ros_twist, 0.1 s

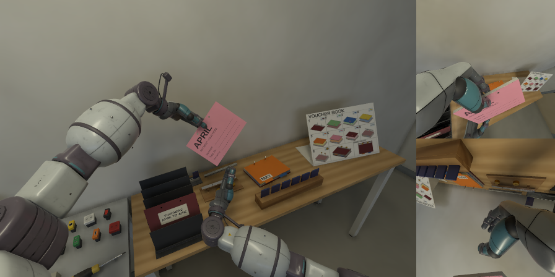R 726 -265 228, 41 -60 69, 69 -29 -67, 41, tips 21 27 153, 34 88 155, 9 88 154. L 817 -198 444, -50 -65 -57, -85 27 45, 3, tips 21 -46 153, 33 -68 155, 9 -69 153. Base. Camera 187 51 822, 77 -32 -55, -45 -89 -10

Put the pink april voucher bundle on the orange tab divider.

right_twist: {linear: {x: -0.034, y: 0.079, z: 0.127}, angular: {x: -0.57, y: -0.49, z: 0.35}}
right_gripper: {position: 0.041}
right_thumb: {thumb_x: 0.000, thumb_y: 0.000, thumb_z: 0.000}
right_index: {index_x: 0.000, index_y: 0.000, index_z: 0.000}
right_middle: {middle_x: 0.000, middle_y: 0.000, middle_z: 0.000}
left_twist: {linear: {x: -0.008, y: -0.063, z: -0.003}, angular: {x: -0.24, y: 0.15, z: 0.03}}
left_gripper: {position: 0.000}
left_thumb: {thumb_x: 0.000, thumb_y: 0.000, thumb_z: 0.000}
left_index: {index_x: 0.000, index_y: 0.000, index_z: 0.000}
left_middle: {middle_x: 0.000, middle_y: 0.000, middle_z: 0.000}
cmd_vel: {linear: {x: 0.000, y: 0.000}, angular: {z: 0.00}}
